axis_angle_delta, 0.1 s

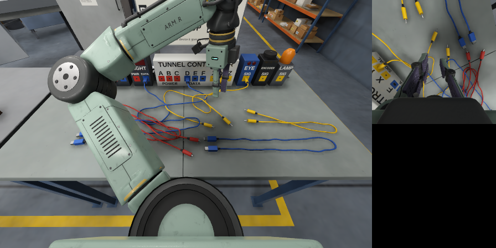R 611 -110 140, -6 -12 -99, -87 50 0, 27. Base. Head 0 52. Camera 232 0 428, 62 0 -78, 0 -100 0

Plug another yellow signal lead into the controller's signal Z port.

position: -1.8 -3.6 -3.5; rotation: -0.01 0.02 -1.00 16.6
base: 0.0 0.0 0.0
